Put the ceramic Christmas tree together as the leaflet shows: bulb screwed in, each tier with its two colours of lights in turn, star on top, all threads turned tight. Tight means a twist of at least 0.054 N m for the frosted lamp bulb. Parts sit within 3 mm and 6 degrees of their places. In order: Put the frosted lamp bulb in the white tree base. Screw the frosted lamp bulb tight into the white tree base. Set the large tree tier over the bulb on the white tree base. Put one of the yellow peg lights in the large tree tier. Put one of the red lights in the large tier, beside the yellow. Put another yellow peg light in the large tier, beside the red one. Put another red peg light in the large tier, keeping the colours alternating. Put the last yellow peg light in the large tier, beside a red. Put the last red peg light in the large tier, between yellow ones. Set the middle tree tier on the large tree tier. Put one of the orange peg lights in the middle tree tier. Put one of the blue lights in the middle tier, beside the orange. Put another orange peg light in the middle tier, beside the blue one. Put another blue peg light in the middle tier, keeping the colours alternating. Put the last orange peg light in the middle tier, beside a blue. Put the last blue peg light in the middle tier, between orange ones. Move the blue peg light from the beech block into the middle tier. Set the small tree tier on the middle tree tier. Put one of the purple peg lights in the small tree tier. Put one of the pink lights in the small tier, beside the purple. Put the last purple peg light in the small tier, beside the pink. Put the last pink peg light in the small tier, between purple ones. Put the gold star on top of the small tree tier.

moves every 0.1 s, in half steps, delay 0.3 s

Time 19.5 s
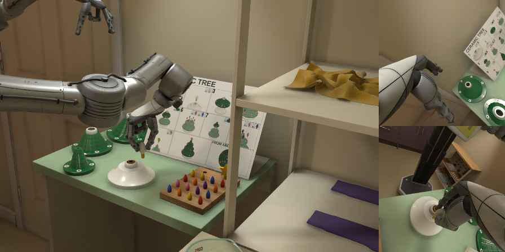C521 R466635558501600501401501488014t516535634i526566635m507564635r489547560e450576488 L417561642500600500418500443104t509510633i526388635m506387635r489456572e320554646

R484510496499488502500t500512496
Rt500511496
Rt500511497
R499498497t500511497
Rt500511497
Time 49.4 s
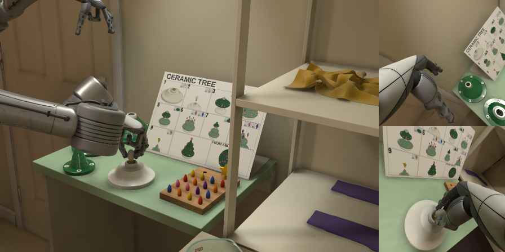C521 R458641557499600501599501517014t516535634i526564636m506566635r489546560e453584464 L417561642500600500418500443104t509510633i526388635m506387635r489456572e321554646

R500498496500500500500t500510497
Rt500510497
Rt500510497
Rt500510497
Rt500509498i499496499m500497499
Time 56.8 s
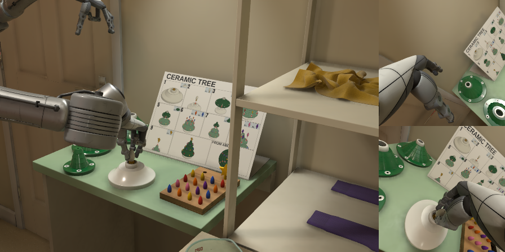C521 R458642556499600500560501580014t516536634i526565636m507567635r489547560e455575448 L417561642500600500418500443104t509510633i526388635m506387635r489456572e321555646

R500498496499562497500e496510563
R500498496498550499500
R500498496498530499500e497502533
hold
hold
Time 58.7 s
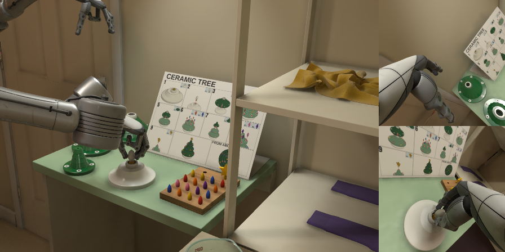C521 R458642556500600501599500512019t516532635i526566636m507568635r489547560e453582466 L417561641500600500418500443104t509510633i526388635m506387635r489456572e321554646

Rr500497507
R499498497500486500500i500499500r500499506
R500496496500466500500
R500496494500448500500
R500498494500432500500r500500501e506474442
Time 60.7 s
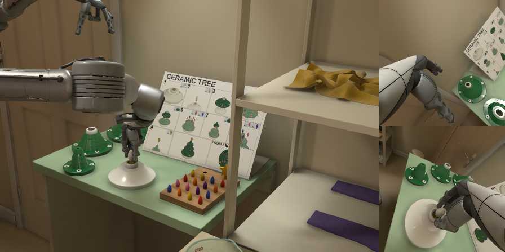C521 R459642556501600500447501585027t515529635i526572636m507572635r489543571e456559455 L418561641500600500418500443104t509510633i526388635m506387635r489456572e321555646

R496496500497420501500
R496498498498420499500e484516597
R498498499498418499500
R498498499498420499500e475500598
R496496498498430499500
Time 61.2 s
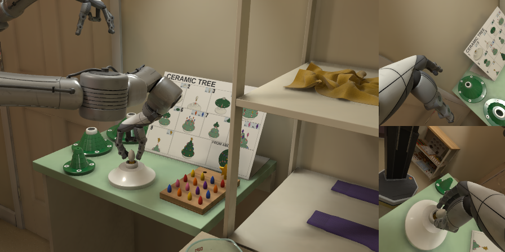C521 R459642556500600500406500533027t515529635i526572636m507572635r489543571e455568472 L418561642500600500418500443104t509510633i526388635m506387635r489456572e321554646

R496496498496444498500
R497498497496466498500
Rt500502500i500498500m500499500
Rt501505500i500494500m500495500
Rt501506500i500494500
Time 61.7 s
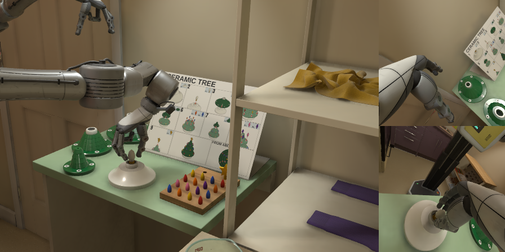C521 R459642556500600500407500464027t515529635i526572636m507572635r489543571e450568491 L417561642500600500418500443104t509510633i526388635m506387635r489456572e321554646

Rt501505500i500494500m500495500
Rt500501500i500494500m500495500
Ri500494500m500499500
Rm500500499
Rt501508498i499497498m500497498
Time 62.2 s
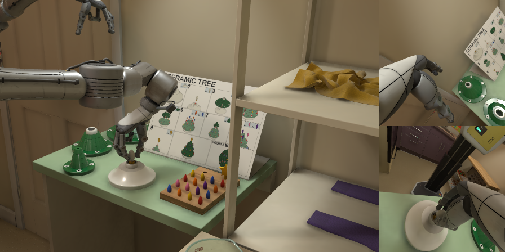C521 R459642556501600499408500462016t516534635i526565636m507568636r489543571e450568492 L417561642500600500418500443104t509510633i526388635m506387635r489456572e321554646

Rt501513497i498496498m500494498r500500497
Rt501513497
Rt501511497r500500497
R497498497500512500500t501510497i499495498r500500497
R497498497500526500500t501510497r500500497
R499498497502538501500t501510497r500501497e508500481
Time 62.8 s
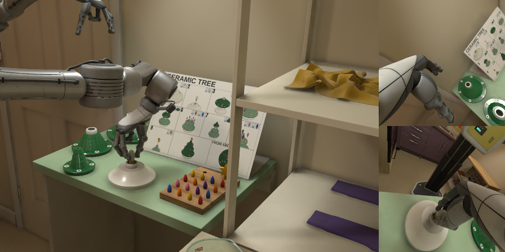C521 R459642556501600499408500462014t516535635i526563636m507567635r489544569e450568492 L418561642500600500418500443104t509510633i526388635m506387635r489456572e321554646

R499498497502548501500
R499498497500554500500t501511497m499494498r500501497
R499498497500556500500t501512496i499494498m499493497r500501497e512498455
R499498497503556499500t501514496i499493498m500492497r500501497
R499498497503554499500t501514496m500492497r500501498
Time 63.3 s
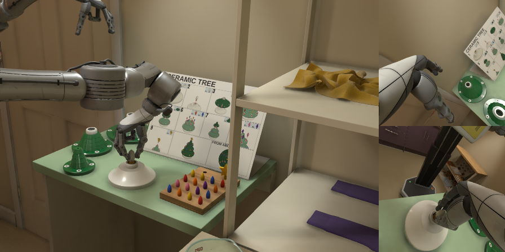C521 R459642556500600499401500489014t516535634i526563636m507567636r489544564e452568486 L417561641500600500418500443104t509510633i526388635m506387635r489456572e321555646

R499498497502554501500t501514496r500501499e509492456
R501498498502556501500t501514496
R501498498502556501500t501514496
R501498498501554498500t501514496
R501498498501554498500t501514496e503476460
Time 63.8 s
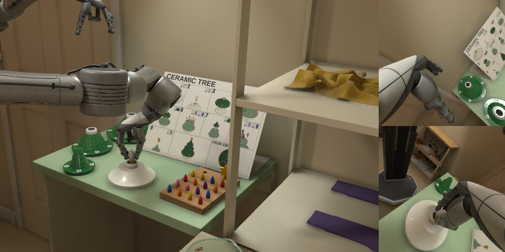C521 R459642556500600499408501540013t516536634i526562636m507567635r489546561e455566471 L417561641500600500418500443104t509510633i526388635m506387635r489456572e321555646

R501498498503556499500t501513496
R501498498503556499500t501513496
R503498497501554498500t501513496i498492497e499458482
R503500497501556498500t500513496
R503498497501556498500t500513496
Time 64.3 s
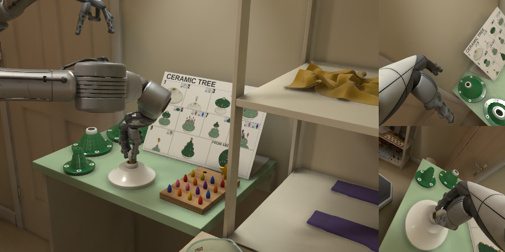C521 R458642556500600499441501581013t516536634i527562636m507567636r489546560e456559459 L417561641500600500418500443104t509510633i526388635m506387635r489456572e321555646

R502498496500554500500t500513496e499498480
R502500496502554501500t500513496
R500500496503556499500t500513496
R500498496502556496500t500513496
R502498496502556496500t500513496m500491496
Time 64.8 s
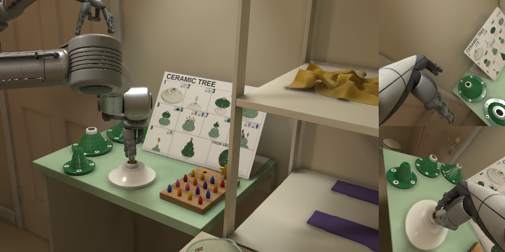C521 R458642556499600498484502599013t516536634i527562636m507567636r489546560e456550454 L417561642500600500418500443104t509510633i526388635m506387635r489456572e321554646

R503498497501556498500t500512497i498494498m500489496
R503500497501556498500t500512496
R503500497501556498500t500512496
R502500494499556497500t500512496m499488495
R502500494498556499500t500512496m498489495
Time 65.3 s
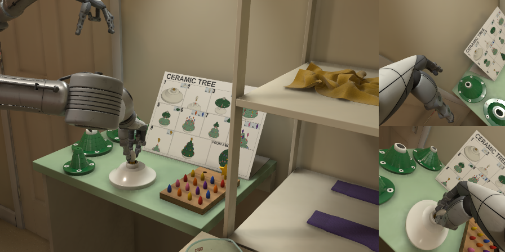C521 R458642556499600499540501592012t516537634i527561635m507569636r489546560e455565447 L417561642500600500418500443104t509510633i526388635m506387635r489456572e321554646

R502500494498556499500t500511497i499498499e499522539
R500500494499556497500t500510497
R500498494499556497500t499510497m499487495e498516547
R500498494498556499500t499509497m500488495
R500500494498550499500t499508497i500501500
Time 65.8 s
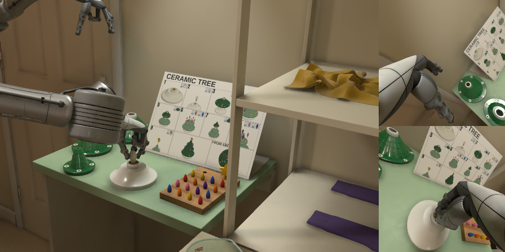C521 R458642557498600501581501559009t517538634i525558634m507570636r489546560e455574454 L417561642500600500418500443104t509510633i526388635m506387635r489456572e321554646

R498500495496538498500t498506498i499498499m499487495
R496498494496522498500t499507498
R497498492498510499500t498507498
Rt498506498i500499500m499485494
Rt498506498
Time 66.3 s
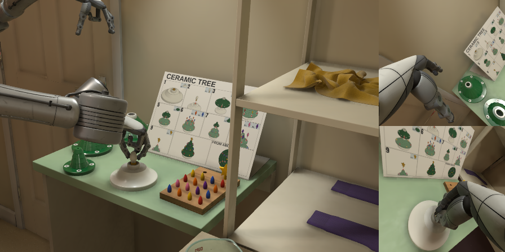C521 R459642557499600502598501520008t517540633i525557634m508571636r489546560e454579464 L418561642500600500418500443104t509510633i526388635m506387635r489456572e321554646

Rt498506498m499486494
Rt498506498m499487495
R499498497500500500500t498506498
Rt498506498m498486494
Rt498506498
R497498497t498506498
Rt498506498
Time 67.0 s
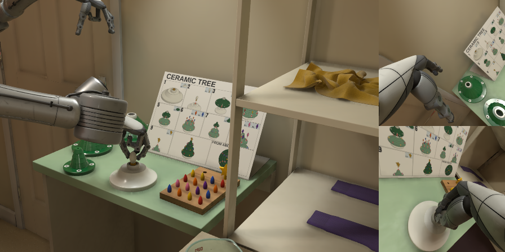C521 R459642556499600501599500512007t517540633i524555633m508569636r489546560e454579466 L417561642500600500418500443104t509510633i526388635m506387635r489456572e321554646

Rt499503499m500494498
Rt500499500m501500500
Ri500501500m500501500
Rt500499500
Rt500499500i500502500m499500499
Rt500498500i500502500m500501499
Rt499494500i500508500m500504499r500500501
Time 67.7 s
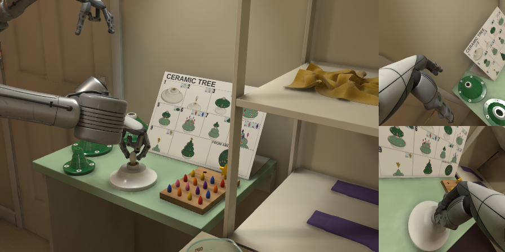C521 R459642556499600501599500513009t517539633i524556633m507572637r489546560e454579466 L417561641500600500418500443104t509510633i526388635m506387635r489456572e321554646

Rt499491500i501516501m500506499r500498505
Rt499492501i501516502m500504500r500497507
Ri501509502m501500500r500498507
Rm500497500r500499505
Rt500499500m500497500r500500503
Rr500500502
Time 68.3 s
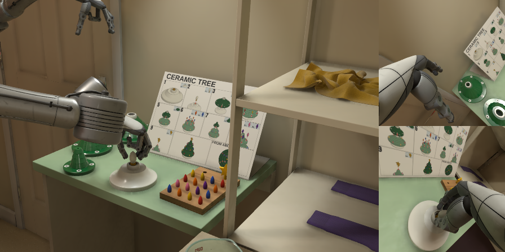C521 R459642556499600501599500513028t515530634i525571634m506577635r489544565e454579466 L417561641500600500418500443104t509510633i526388635m506387635r489456572e321554646

Rm500499500
Rt500499500
Rt499496500i500504500m500504500
Rt499493500i500507500m500507500
Rt499491500i500509500m500509500
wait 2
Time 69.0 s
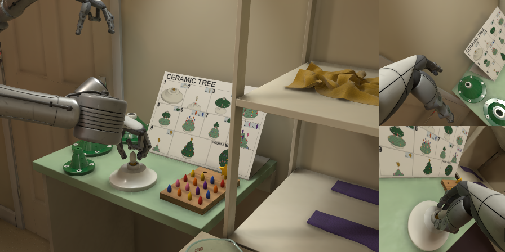C521 R459642556500600501599500513032t515527634i526575635m507575635r489543571e454579466 L417561641500600500418500443104t509510633i526388635m506387635r489456572e321554646

hold
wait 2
R500498496
R500500489
R502500486
R503498486
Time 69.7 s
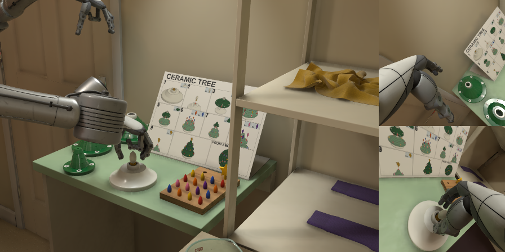C521 R459642556500600501599500513050t513518634i526583635m507584635r489543571e454579466 L417561642500600500418500443104t509510633i526388635m506387635r489456572e321554646

R502498490
hold
hold
R498498499498496499500
R499498497498480499500
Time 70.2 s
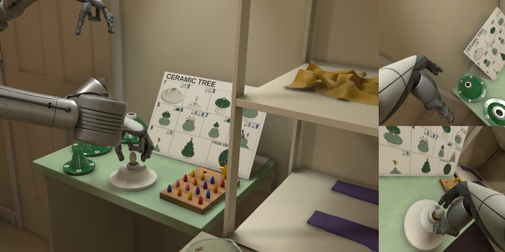C521 R460642554500600501599500513050t513518634i526583635m507584635r489543571e454579463 L417561641500600500418500443104t509510633i526388635m506387635r489456572e321554646

R499498497500464500500
R499498497502446501500e504480452
R500498496502432501500
R500498496502426501500
R499498497502426501500e501470451
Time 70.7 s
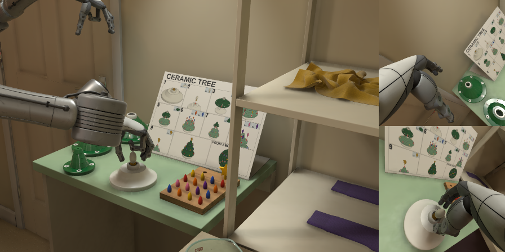C521 R460642554500600500596500527050t513518634i526583635m507584635r489543571e455578460 L417561642500600500418500443104t509510633i526388635m506387635r489456572e321554646

R499498497502426501500
R499498497501426503500
R501496498501426503500
R498496499502428501500e504434510
R498496499502434501500
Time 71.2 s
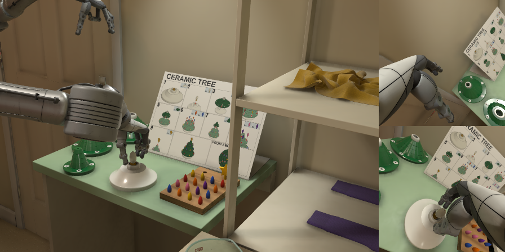C521 R460643553500600499552501585050t513518634i526583635m507584635r489543571e455570447 L418561641500600500418500443104t509510633i526388635m506387635r489456572e321554646

R501496498501442503500
R501496498502448501500e499436549
R500494500500452500500
R497494501500462500500
R494494500499480502500
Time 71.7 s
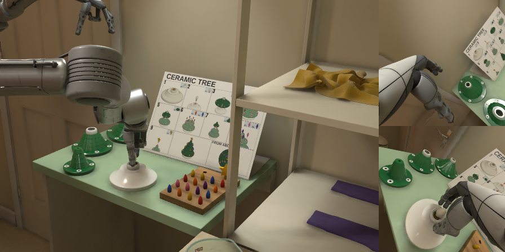C521 R460643553500600499497501600050t513518634i526584635m507584635r489543571e456552450 L418561641500600500418500443104t509510633i526388635m506387635r489456572e321554646

R494498498499494502500t501504500i500497500m500497500
Rt501506500i500495500m500495500
Ri500495500m500495500
R498498499t501504500i500495500m500495500
Rt501504500i500495500m500495500
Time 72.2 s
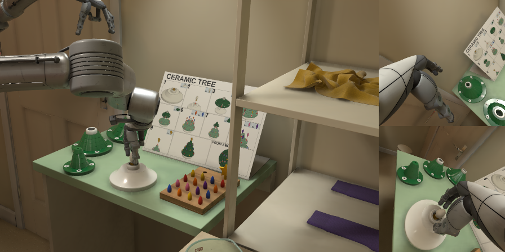C521 R460642553499600500470500595046t514520634i526582635m507582635r489543571e456550454 L418561641500600500418500443104t509510633i526388635m506387635r489456572e321554646

Ri500495500m500495500
Rt501504500i500495500m500495500
Rt501504500i500495500m500495500
Rt501504500i500495500m500495500
Rt501504500i500495500m500495500
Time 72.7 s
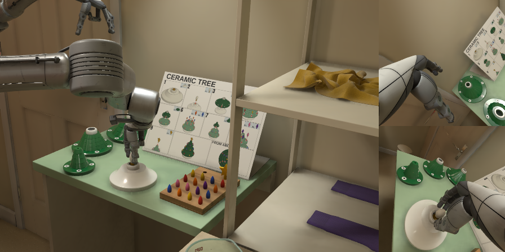C521 R460642553499600499470500595031t515526634i526574635m507574635r489543571e456550454 L418561641500600500418500443104t509510633i526388635m506387635r489456572e321554646

Rt501504500i500495500m500495500
Rt501504500i500495500m500497500
Rt501504500i500499500m500500499
Rt501504500
Rt500503499i499497499m500496499
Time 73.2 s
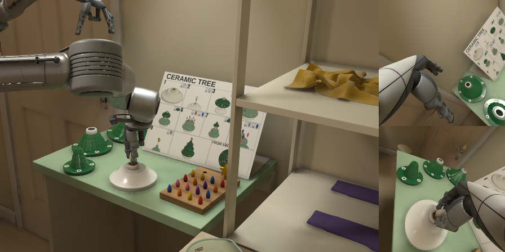C521 R460642554499600500470500595018t516532634i526567636m507567636r489543571e456550454 L418561641500600500418500443104t509510633i526388635m506387635r489456572e321554646

Rt500507498i499493498m500493498r500500498
Rt501511496i499490497m500491497r500500497
Rt501512496r500500497
R499498497500504500500t501512496r500500497
R500498496501518498500t501512497r500500497
R500498496499530497500t501512497r500501497
R497500497498540499500t501512497m499492497r500501497e500506489
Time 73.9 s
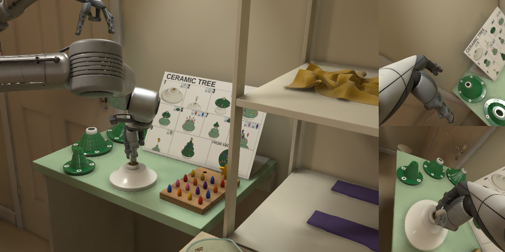C521 R460642554499600499470500595014t516535634i526564635m507566635r489543568e456550454 L418561642500600500418500443104t509510633i526388635m506387635r489456572e321554646

R497500497500548500500t501511497r500501497
R498500495502552501500t501512496i498494498r500501497
R500500496502552501500t501512496
R502498496503552499500t501511496m500490496r500501498
R502498496501554498500t500510497r500501499
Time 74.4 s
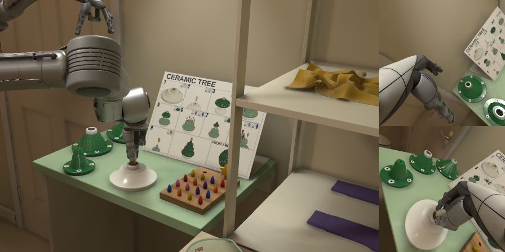C521 R460642554500600498499502600013t516535634i527563635m507567636r489545563e455550451 L417561642500600500418500443104t509510633i526388635m506387635r489456572e321555646

R503498497501554498500t500510497r500501499
R502498496501552498500t500510497m499488496
R502498496501554498500t500511497i499497499
R502500496500552500500t500510497m499488495
R502500496500542500500t500510497
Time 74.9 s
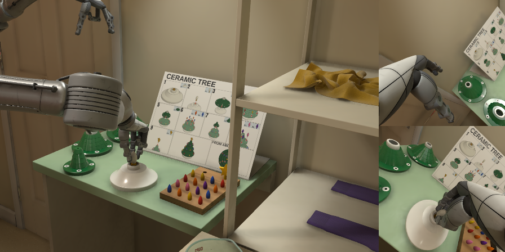C521 R459642554499600499546501589013t516536634i526562635m508568636r489546560e455565446 L417561642500600500418500443104t509510633i526388635m506387635r489456572e321554646

R500500494498530499500t500510497e501508524
R500498494498516499500t500511497i499499500
Rt500510497
Rt500510497
Rt500510497
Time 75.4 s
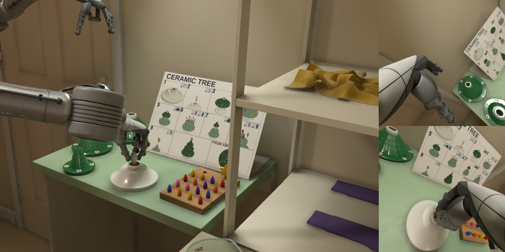C521 R460642554499600500578501563012t516536634i526561634m507568636r489546560e455571451 L417561642500600500418500443104t509510633i526388635m506387635r489456572e321554646

Rt500510497
Rt500510497
Rt500510497
R499498497t500510497
Rt500510497
Rt500511497m499488495
Rt500510497
Rt500507498i500499500m499492497
Rt500502500m500498500
Rt500499500i500501500m500501500
hold
Rt500499500i500501500m500501500
Ri500501500m500501500
Rt499496500i500504500m500503500
Rt499493500i500511500m500505499r500498504
Ri500512500m500503499r500499506
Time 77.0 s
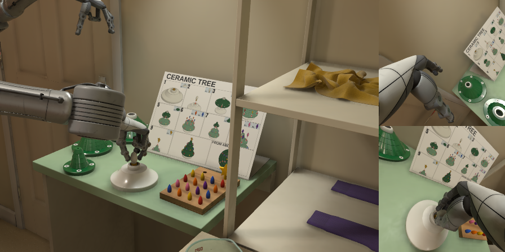C521 R460642554499600500579501561016t516534634i526563635m507570637r489546560e455571452 L417561642500600500418500443104t509510633i526388635m506387635r489456572e321554646

Rt500497500i500507500r500499506
Ri500501500r500499506
Rr500499505
hold
hold
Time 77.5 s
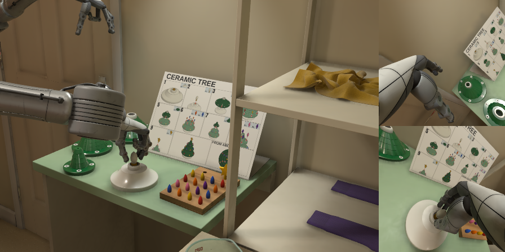C521 R460642554499600500579501561031t515528634i526575635m507574636r489545566e455571452 L418561641500600500418500443104t509510633i526388635m506387635r489456572e321554646

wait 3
R498498499
hold
hold
Rt500498500i500502500m499501499
hold
R499498497i500501500
R502500494
R506500491
hold
hold
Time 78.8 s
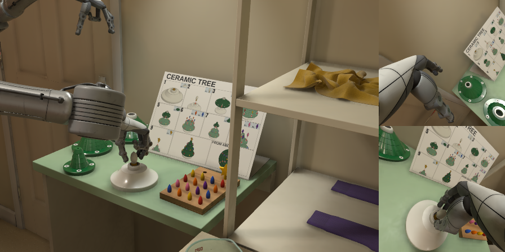C521 R460642554499600500579501561033t515526634i526575635m507575635r489544571e455571452 L418561641500600500418500443104t509510633i526388635m506387635r489456572e321554646

R499498497500482500500
R499498497500460500500
R499498497500442500500
R499498497502430501500e500464478
R501498498502424501500
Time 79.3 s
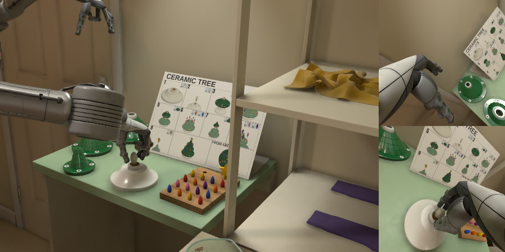C521 R461642553499600500576501565033t515526634i526575635m506575635r489544571e455571450 L418561642500600500418500443104t509510633i526388635m506387635r489456572e321554646

R499498497502426501500
R499496497502434501500e502426527
R500494500502444501500
R503494499500452500500e499434551
R501496498500454500500e500476537
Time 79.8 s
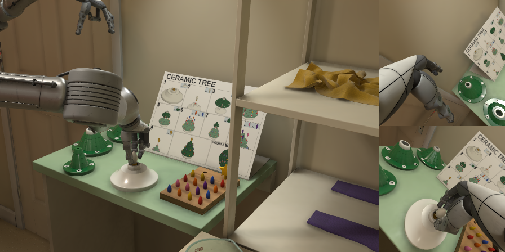C521 R461643553499600499528501596033t515526634i526575635m506575635r489544571e455560446 L418561641500600500418500443104t509510633i526388635m506387635r489456572e321554646

R496496498500456500500
R494496500500470500500
Rt500501500i500499500
Rt501504500i500496500m500496500
Ri500496500
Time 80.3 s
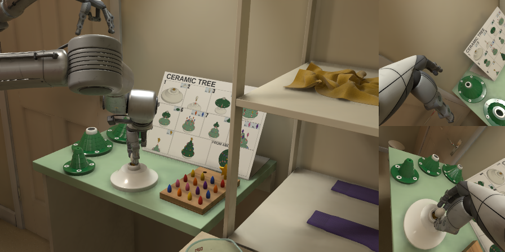C521 R461642553500600500475500597033t515526634i526575635m506575635r489544571e456549453 L417561642500600500418500443104t509510633i526388635m506387635r489456572e321554646

Rt501504500i500496500m500496500
Rt501503500i500496500m500496500
Rt500503500i500496500m500496500
Rt500503500i500496500m500496500
Rt500503500i500495500m500496500
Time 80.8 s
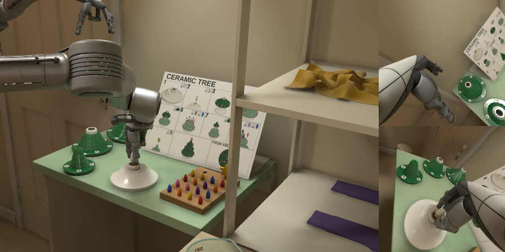C521 R461642553500600499470501595025t515530634i526571635m506571635r489544571e456550454 L417561641500600500418500443104t509510633i526388635m506387635r489456572e321554646

Rt500503500i500501500m500496500
Rt501503500m500501500
Rt500503499i499497499m500499499
Rt500507498i499493499m500497499r500500498
Rt500506498m500496499r500500497
R499498497500512500500t500507498m500495498r500500497
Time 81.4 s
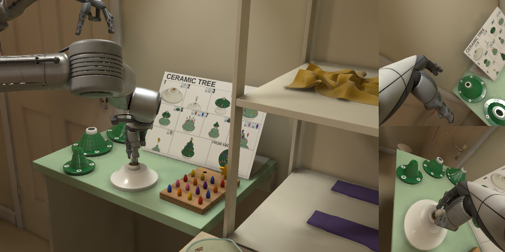C521 R461642553500600499470501595017t516534634i526568635m506567635r489544571e456550454 L417561641500600500418500443104t509510633i526388635m506387635r489456572e321554646

R499500497500526500500t500507498r500500497
R499500497500536500500t500509497i499494498r500500497e499492497
R497500497500544500500t500511497i499493498m500495498r500501497
R495500496500550500500t501511497r500501497
R497498497502552501500t501511497r500501497
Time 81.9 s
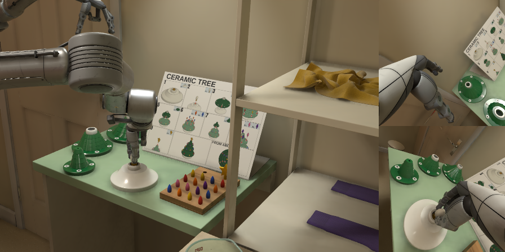C521 R461642553500600499483501598015t516535634i526566636m507565634r489544567e455547454 L417561642500600500418500443104t509510633i526388635m506387635r489456572e321554646

R499500497503552499500t500511497r500501497
R499500497501552498500t500511497r500501497
R499498497501554498500t500511497r500501498
R501498498501554498500t500511497
R501498498501552498500t500511497m500493497
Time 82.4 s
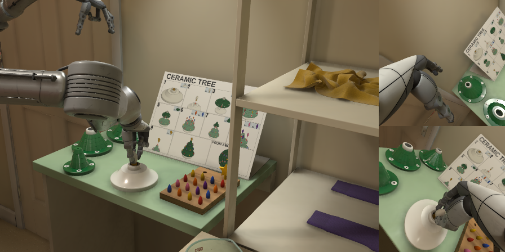C521 R461642553499600499524501597014t516535634i526565636m507566635r489545562e455558446 L418561641500600500418500443104t509510633i526388635m506387635r489456572e321554646

R501498498501550498500t501511497
R498500499500544500500t501511497
R498500499500536500500t501512497m499496499e501512529
R496500500500522500500t501512496
Rt501512496
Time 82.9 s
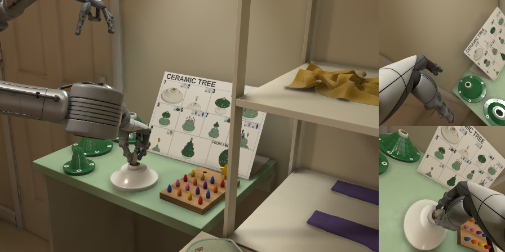C521 R461642553499600500571500571014t516535634i527565636m507564634r489546560e455569447 L418561641500600500418500443104t509510633i526388635m506387635r489456572e321554646

R498498499t501512496
Rt501512497
Rt501512497
Rt501512497
Rt501510497m500497499
Rt500504499i499498499m500499500
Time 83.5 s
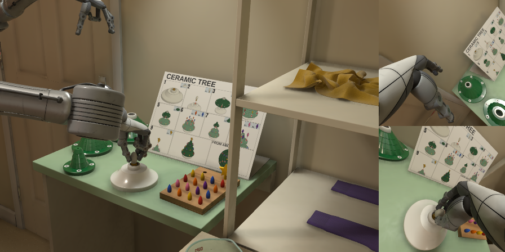C521 R461642553499600500579501561014t516535634i526565636m506564634r489546560e455571451 L418561641500600500418500443104t509510633i526388635m506387635r489456572e321554646

Rt500499500i500501500m500501500
hold
Ri500501500m500501500
Rt500499500i500501500m500501500
Rt500498500i500503500m500503500
Rt499494500i500507500m500506500r500499502
Rm500506501r500499505
Rt500497500i499504500m500505501r500499506
Rr500499506
Rr500499505
Rr500499504
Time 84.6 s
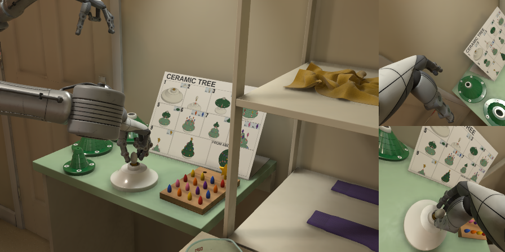C521 R461642553499600500579501561028t515528634i526573636m506571635r489545562e455571451 L418561641500600500418500443104t509510633i526388635m506387635r489456572e321554646

Rm501500500r500499503
hold
hold
R499498497500478500500
R499498497500456500500
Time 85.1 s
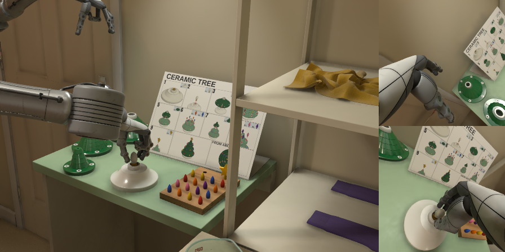C521 R461642553499600500579501561030t515527634i525574636m507573636r489544571e455571451 L418561641500600500418500443104t509510633i526388635m506387635r489456572e321554646

R499498497500436500500
R499498497500426500500e502458486
R501498498502432501500
R500496500502446501500t500502500i500497500m500498500
R498496499502470501500t501505500i500494500m500494500
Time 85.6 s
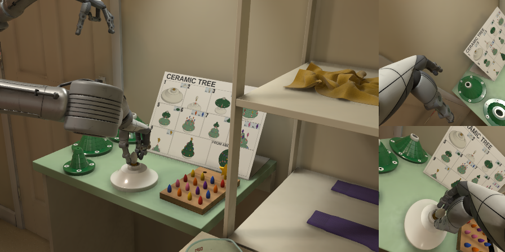C521 R461642553499600499552501585030t515527634i525574636m507573636r489543571e455568446 L418561641500600500418500443104t509510633i526388635m506387635r489456572e321554646

Rt501505500i500494500
R499496497t501504500i500494500m500494500
Rt501504500i500494500m500494500
R498498499t501504500i500498499m500494499
Rt500501500i500499499m500499499
